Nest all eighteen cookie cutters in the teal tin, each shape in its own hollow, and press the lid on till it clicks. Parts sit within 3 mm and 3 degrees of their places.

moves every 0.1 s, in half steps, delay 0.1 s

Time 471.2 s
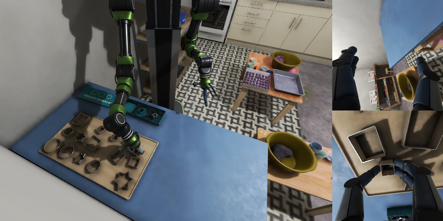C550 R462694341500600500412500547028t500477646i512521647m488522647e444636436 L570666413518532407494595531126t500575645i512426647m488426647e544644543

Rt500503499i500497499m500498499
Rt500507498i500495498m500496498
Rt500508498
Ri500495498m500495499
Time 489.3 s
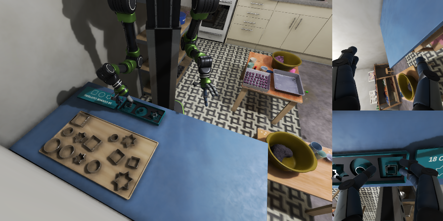C550 R437680413500600499406500535051t500466646i512534647m488534647e444656496 L570666413518532407494595531126t500575645i512426647m488426647e544644543

R477494368500486500500
R479496370500486500500
R479498370500486500500
R477500371500486500500
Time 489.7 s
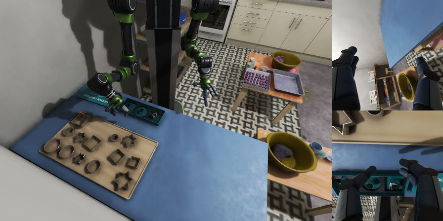C550 R434680391500600500404500527051t500466646i512534647m488534647e438654474 L570666413518532407494595531126t500575645i512426647m488426647e544644543

R477504371498486499500
R480514384498488499500
R484526409
R489530440
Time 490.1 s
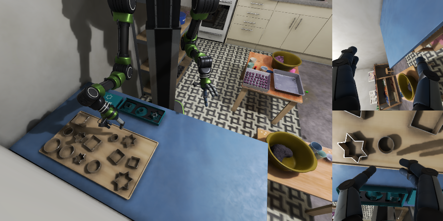C550 R431681370501600501402500520051t500466646i512534647m488534647e433647454 L570666413518532407494595531126t500575645i512426647m488426647e544644543

R495526469
R498518487
R500508497
R500502500499500502500
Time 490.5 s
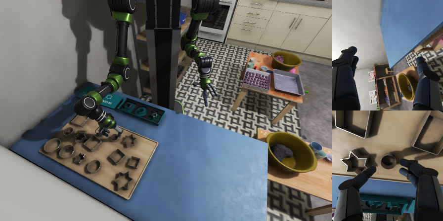C550 R430685362501600501402501518051t500466646i512534647m488534647e432643447 L570666413518532407494595531126t500575645i512426647m488426647e544644543

hold
hold
hold
hold
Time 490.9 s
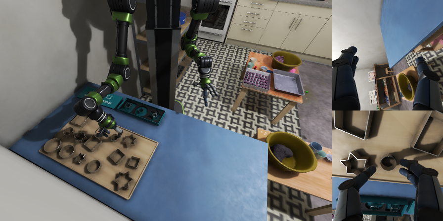C550 R430686361500600500402500518051t500466646i512534647m488534647e432643447 L570666413518532407494595531126t500575645i512426647m488426647e544644543

hold
R502498504
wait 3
R500508503
R500518506
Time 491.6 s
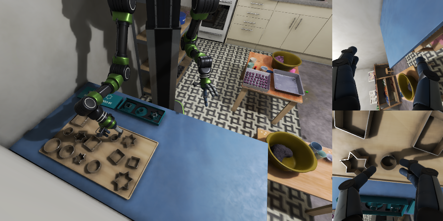C550 R430686362500600500402500518051t500466646i512534647m488534647e432644448 L570666413518532407494595531126t500575645i512426647m488426647e544644543

R500532506
R500538503
R500532503
R500520503
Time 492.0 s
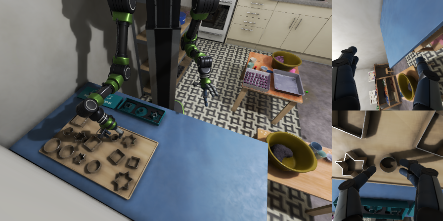C550 R430690362500600500402500518051t500466646i512534647m488534647e432644449 L570666413518532407494595531126t500575645i512426647m488426647e544644543

hold
hold
hold
hold
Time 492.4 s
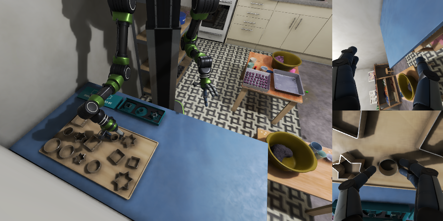C550 R430693362500600500402500518051t500466646i512534647m488534647e432644449 L570666413518532407494595531126t500575645i512426647m488426647e544644543

Rt500505500i500495500m500494500
hold
Rt500505500i500495500
Rt500505500i500494500m500494500
Rt500505500i500494500m500494500
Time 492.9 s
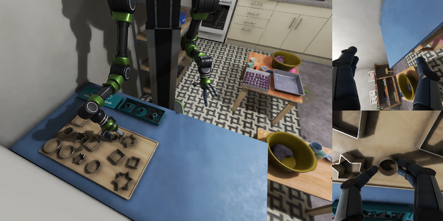C550 R430693362500600500402500518040t500471646i512528647m488528647e432644449 L570666413518532407494595531126t500575645i512426647m488426647e544644543

Rt500501500i500494500m500494500
Rt500503499i500498499m500498499
R502500501t500507498i500496498m500496498
Rt500509497
Rt500508498i500495499m500495499
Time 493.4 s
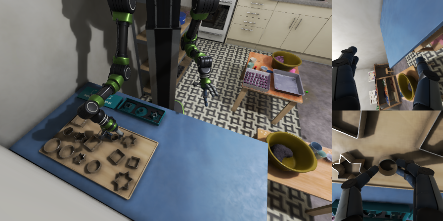C550 R430693362500600500402500518038t500472645i512527647m488526647e432644449 L570666413518532407494595531126t500575645i512426647m488426647e544644543

Rm500494499
Ri500494499
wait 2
R500486503
R502468504
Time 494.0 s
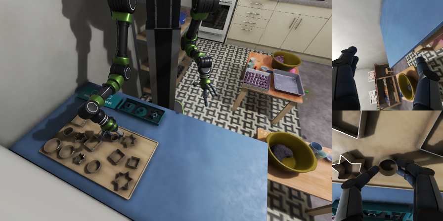C550 R430693362500600500402500518037t500473645i512527647m488527647e432644449 L570666413518532407494595531126t500575645i512426647m488426647e544644543

R506440511
R514422523
R535426552500498500500
R552442580
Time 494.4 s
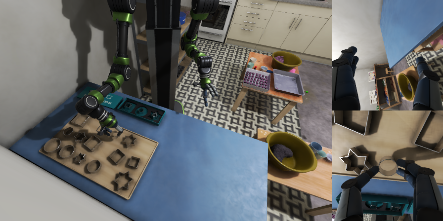C550 R431684364500600500402500518037t500473645i512527647m488527647e432645449 L570666413518532407494595531126t500575645i512426647m488426647e544644543

R566466601500496500500
R571484610
R572494611
R574498613501498498500
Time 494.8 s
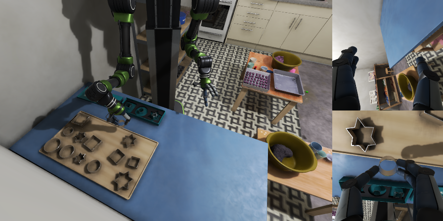C550 R441678380500600499401500517037t500473645i512527647m488526647e437650461 L570666413518532407494595531126t500575645i512426647m488426647e544644543

R574500613501498498500
R574500613501496498500
R574504613
R571510610
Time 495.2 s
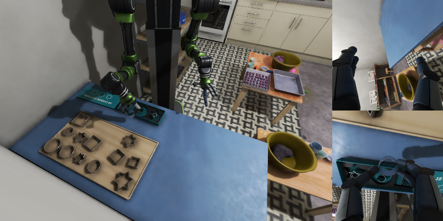C550 R452678398500600499401500515037t500473645i512527647m488526647e441655479 L570666413518532407494595531126t500575645i512426647m488426647e544644543

R557524593
R543534569
R525534541
R514526520
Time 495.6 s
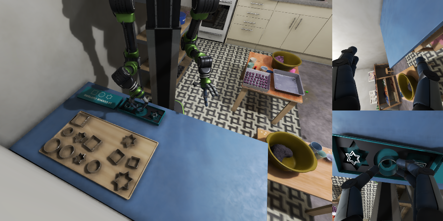C550 R461682413500600500401500515037t500473645i512527647m488526647e443656495 L570666413518532407494595531126t500575645i512426647m488426647e544644543

hold
hold
hold
hold
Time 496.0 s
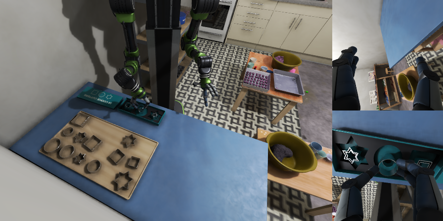C550 R462684414500600500401500515037t500473645i512527647m488526647e443656499 L570666413518532407494595531126t500575645i512426647m488426647e544644543

R499500502
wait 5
R500508503
R500518503
R499528504
R499532504
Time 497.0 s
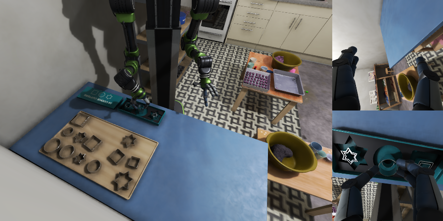C550 R462686415500600500401501515037t500473645i512527647m488526647e443656499 L570666413518532407494595531126t500575645i512426647m488426647e544644543

R499532502
R500530500
R500524500
hold
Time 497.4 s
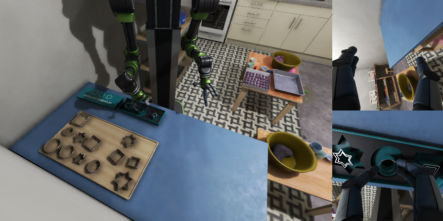C550 R462691415500600500401500515037t500473645i512527647m488526647e443656501 L570666413518532407494595531126t500575645i512426647m488426647e544644543

hold
R500502503
hold
hold
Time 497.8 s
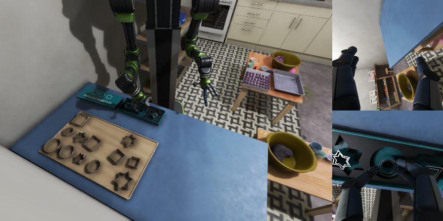C550 R462693415500600500401500515037t500473645i512527647m488526647e443656501 L570666413518532407494595531126t500575645i512426647m488426647e544644543

hold
Rt500505500i500495499m500495499
Rt500502500i500498500m500498500
Rt500499500i500501500m500501500
Rt500498499i500502500m500502500
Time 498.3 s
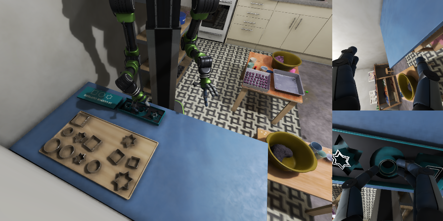C550 R462693415500600500401500515038t500472646i512527647m488527647e443656501 L570666413518532407494595531126t500575645i512426647m488426647e544644543

Rt500497500i500504500m500504500
Rt500496500i500505500m500505500
Rt500495500i500506500m500506500
Ri500504500
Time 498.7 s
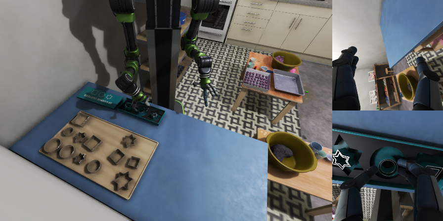C550 R462693415500600500401500515044t500469645i512531647m488530647e443656501 L570666413518532407494595531126t500575645i512426647m488426647e544644543

Rt500497500
hold
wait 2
R500496500
R500482500
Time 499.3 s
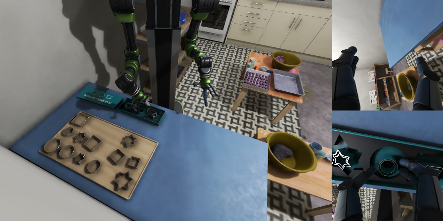C550 R462693415500600500401500515052t500465645i512534647m488534647e443656501 L570666413518532407494595531126t500575645i512426647m488426647e544644543

R497464497
R483440483500504500500
R466424463500512500500
R442432436500518500500
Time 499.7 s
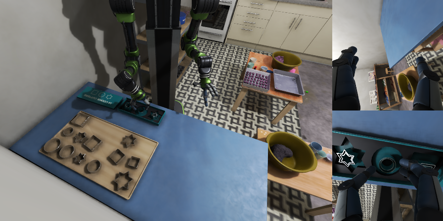C550 R460685412501600500401501517052t500465645i512534647m488534647e443656497 L570666413518532407494595531126t500575645i512426647m488426647e544644543

R421454414502522501500
R407478400502524501500
R402490393502526501500
R402496393500526500500
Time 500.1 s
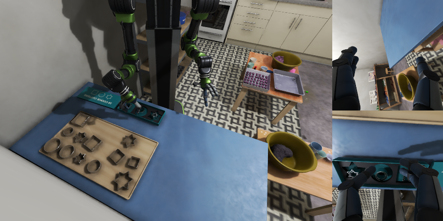C550 R449680399501600500404500528053t500465645i512534647m488534647e442656485 L570666413518532407494595531126t500575645i512426647m488426647e544644543

R401496395499526502500
R401498395499526502500
R399498393499526502500
R401498392499526502500
